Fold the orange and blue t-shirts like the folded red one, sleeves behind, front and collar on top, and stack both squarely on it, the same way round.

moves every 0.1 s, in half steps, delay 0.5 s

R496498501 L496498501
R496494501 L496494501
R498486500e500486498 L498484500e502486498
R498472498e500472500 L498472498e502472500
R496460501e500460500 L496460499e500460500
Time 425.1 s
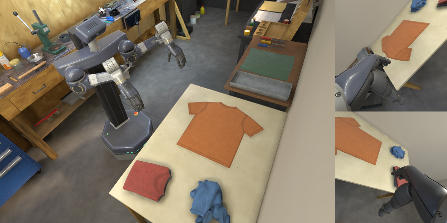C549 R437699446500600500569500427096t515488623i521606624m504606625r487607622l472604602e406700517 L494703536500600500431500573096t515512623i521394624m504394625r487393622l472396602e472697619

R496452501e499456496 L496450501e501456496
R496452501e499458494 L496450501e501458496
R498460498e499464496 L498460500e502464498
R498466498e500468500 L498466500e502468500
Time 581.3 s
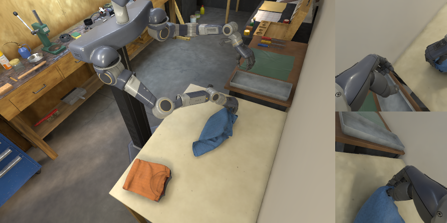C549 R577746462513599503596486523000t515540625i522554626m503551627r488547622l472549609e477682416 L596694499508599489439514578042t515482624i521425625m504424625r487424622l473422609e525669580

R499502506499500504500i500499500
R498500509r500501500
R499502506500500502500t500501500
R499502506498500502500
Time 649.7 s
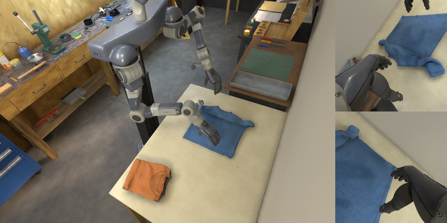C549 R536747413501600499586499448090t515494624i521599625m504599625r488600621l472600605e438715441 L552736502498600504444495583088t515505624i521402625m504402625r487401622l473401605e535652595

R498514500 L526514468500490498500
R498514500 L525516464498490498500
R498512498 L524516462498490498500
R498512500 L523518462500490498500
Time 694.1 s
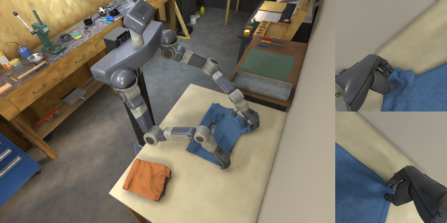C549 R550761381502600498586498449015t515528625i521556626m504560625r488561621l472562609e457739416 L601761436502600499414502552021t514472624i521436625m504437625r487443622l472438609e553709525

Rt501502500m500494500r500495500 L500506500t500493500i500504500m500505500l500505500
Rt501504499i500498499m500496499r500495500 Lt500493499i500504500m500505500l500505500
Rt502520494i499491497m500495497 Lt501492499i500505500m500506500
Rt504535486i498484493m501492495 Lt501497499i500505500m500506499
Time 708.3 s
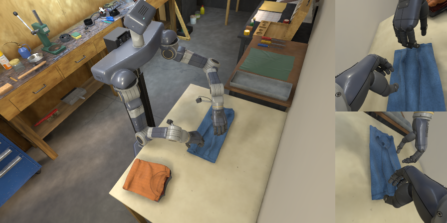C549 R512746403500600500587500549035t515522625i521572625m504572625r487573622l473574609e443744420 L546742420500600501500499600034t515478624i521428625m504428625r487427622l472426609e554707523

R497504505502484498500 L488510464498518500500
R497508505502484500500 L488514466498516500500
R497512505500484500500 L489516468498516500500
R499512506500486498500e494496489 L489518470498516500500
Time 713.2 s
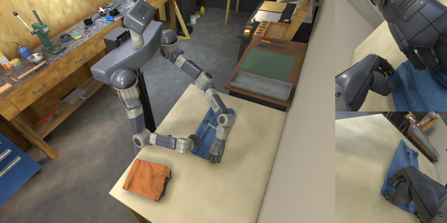C549 R511761406502600503552496586024t515529625i521567626m504568625r487565622l473568609e441742415 L539760389499600498552502585026t515476624i521434626m504434625r487433622l472432609e537703485

R498504498t500507499i500493499m500495500r500494499l500495500 Lt500494500i500505500m500504500r500505500l500505500
Rt500507499i500493499r500494500l500494500 Lt501493500i500506500m500505500r500505500l501505500
Ri500494500m500496501r500495500l500494500 Lt501493499i500507499m500505500r500506500l501505500
R498506500t500506499i500494499m500501500r500496500l500494500 Lt501497499i500507498m500505500r500506500l500505500
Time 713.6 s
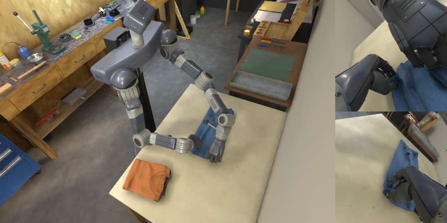C549 R511761406502600503552496586012t515534625i521560626m504562625r487558622l472562609e441742415 L539760389500600498552502585017t515472625i521441626m504439625r487440622l472438609e537703485

Rt500502499i500492498 Lm500505500r500506500l500505500
Rt502518494i499490496m501496499r501499499 Li500503499m500506500
R498504500t504532485i498482492m501491497 L499506504i500501500m500506500
Rt506543476i497477488m501488496 Lt501488497i499505498m500502498
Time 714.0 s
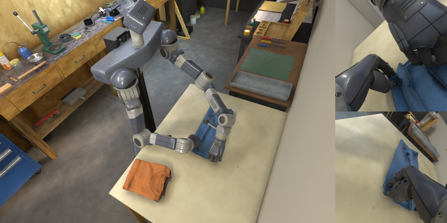C549 R511761406502600503552496586003t515538625i521555626m504558625r487551622l472555609e441742415 L539760389500600498552502585009t514469625i521446626m504444625r487446622l472444609e537703485

Rl500501500 Lt503472491i498513495m500506496
Lt505459481i498521490m501509494
L499508504t506457478i498523488m501511494
Rm500490495 Lt506458478i499524488
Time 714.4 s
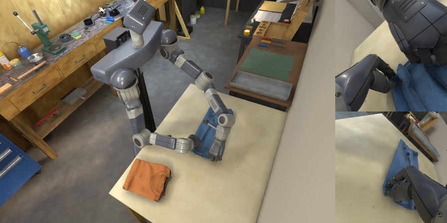C549 R511761406502600503552497586002t515538625i521552626m504557624r487548622l472550610e441742415 L538760389500600498552502585005t515469625i521449626m504449626r487453622l472450609e537703485

Rl500499500 Lm501512494
R500506500 L498506502t506458478
Lm503512494
L498508502
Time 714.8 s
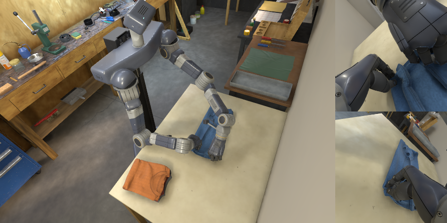C549 R511761406502600503552497586000t514543624i522553626m505555625r488548621l472550609e441742415 L538760389500600498552502585002t515467625i520450626m504450625r487454622l472451609e537703485

R498504500 Lt506457477i497525487m501513493
hold
R500506500
hold
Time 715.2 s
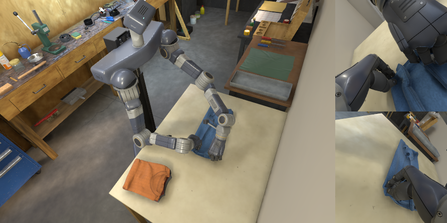C549 R511761406502600503552497586000t514543624i522553626m504555624r488548621l472550610e441742415 L539760389500600498552502585001t515466625i521450626m504450626r487454622l472451609e538703485

Lm498513493
hold
hold
R498506500 L498506502
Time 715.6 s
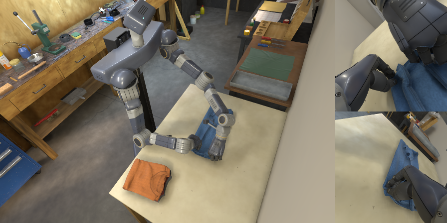C549 R511761406502600503552497586000t514543624i522553626m504555624r488548621l472549609e441742415 L539760389500600498552502585001t516466625i522450626m506450626r487454622l472451609e537703485

hold
hold
hold
hold
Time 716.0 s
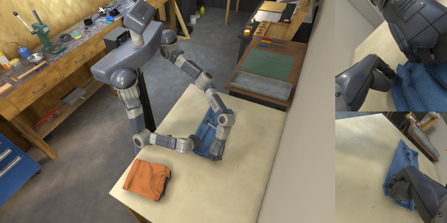C549 R511761406502600503552497586000t514543624i522553626m504555624r488548621l472549609e441742415 L538760389499600498552502585001t516466625i522450626m503450626r487454622l472451609e537703485

R501494504498500500500 L501494506
R503482505497500503500 L502482510498500502500
R504470509497500503500 L505470511497498503500
R505460515497500503500i496476488 L505460515497498503500
R506456519495500503500e511488477 L506454519497500503500
R509454521495500503500e509482467 L509452521495500503500
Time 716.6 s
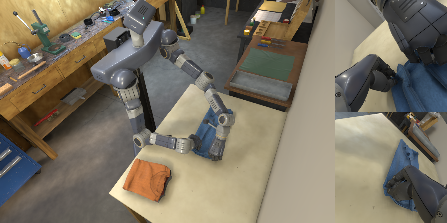C549 R511761406502600503552497586000t514543624i522553626m504555624r488548621l472549609e441742415 L538760389499600498552502585000t516465625i522449626m502451625r487454622l472451609e537703485

R511454524495500503500e510480463 L511454522495500503500
R514454528e514476460 L514454528495500505500
R515454532497500503500e515472456 L515454532495500505500
R515456533495500503500e516464453 L517454533495500503500
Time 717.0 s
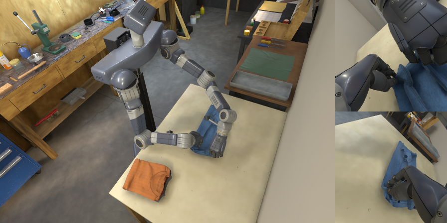C549 R512754408500600500552500586000t514544624i522553626m504555624r488548621l472549609e443741413 L540753391498600496551505586000t516465625i522449626m502451625r487454622l472451609e541703489

R516460535e519464457 L516458535495500503500
R518464535496500501500e523464462 L516462535495500503500
R518468535497500503500e525464466 L515468533497500503500
R515472533497500503500e524462468 L517472533497500503500
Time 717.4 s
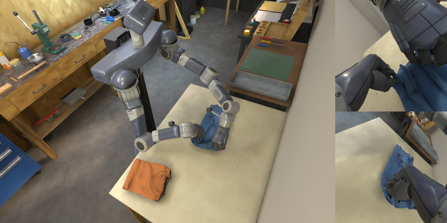C549 R515744413497600496552505586000t514544624i522553626m504555624r488548621l472549609e446736405 L543743396495600492551510585000t516465625i522449626m502451625r487454622l472451609e546702495

R513478530e521466473 L515478530
R511482524498502500500e519476484 L511482524496500501500
R505488515 L505488515
R501496506
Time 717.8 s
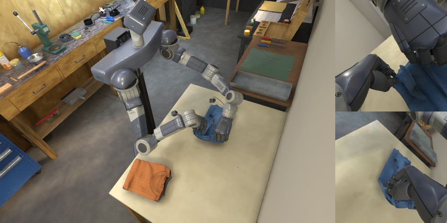C549 R519735420495600492551509585000t514544624i522553626m504555624r488548621l472549609e450729395 L546734403492599488551514585000t516465625i522449626m502451625r487454622l472451609e550703503

hold
hold
hold
hold
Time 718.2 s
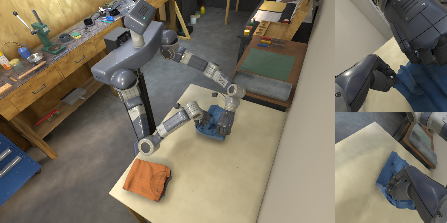C549 R522730426494599490552512585000t514544624i522553626m504555624r488548621l472549609e455721390 L550730409491599485550517585000t516465625i522449626m502451625r487454622l472451609e552703509

hold
R498500500
hold
hold
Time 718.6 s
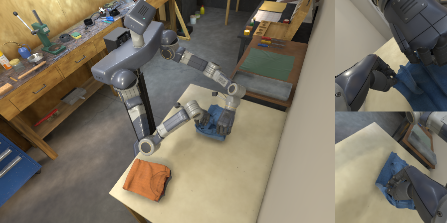C549 R522730426494599490552511585000t514544624i522553626m504555624r488548621l472549609e455721390 L550730409491599485551517585000t516465625i522449626m502451625r487454622l472451609e552703509

hold
R505492513498500500500 L503492512498500502500
R509484525 L509484525
R513480532496498501500 L515482533497502503500
R516480535 L516482535497502503500
R517482539497500503500 L519484539497500503500e507500531
R519486541497500503500 L520484543495500503500e508502535
R520490545497500503500 L520488547495502503500
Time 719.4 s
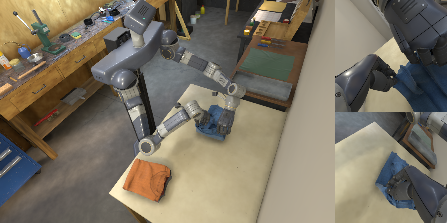C549 R522730427494599490552512585000t514544624i522553626m504555624r488548621l472549609e456721390 L550729409491598485550518585000t516465625i522449626m502451625r487454622l472451609e552703510

R523492548497500503500 L523492548495502503500
R526494552494500501500 L525494550495500503500
R526496554494500501500 L526496552495500503500
R526500554494500501500 L526500556495500503500
